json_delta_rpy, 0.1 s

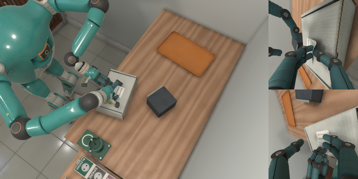R 624 -45 959, 14 68 -72, -19 -70 -69, 50, tips 0 -34 146, 12 33 147, -12 33 146. L 559 -25 908, 78 -1 -63, -63 1 -78, 0, tips 0 6 145, 12 -7 147, -12 -7 146. Base. Camera 889 -422 1904, -18 39 -90, 92 40 -1

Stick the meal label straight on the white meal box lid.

{"right": {"position": {"x": 0.2, "y": 9.2, "z": -7.2}}}
